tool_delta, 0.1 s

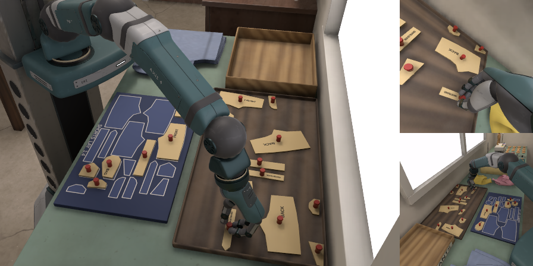R 66 709 490, -37 92 11, 78 37 -50, 8, tips 15 34 125, 24 57 126, 6 57 125. Base. Camera 738, 0 67 74, 100 0 0

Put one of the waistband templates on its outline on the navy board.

R500500501500500500492t500504499i499497499m500500499 B500500500
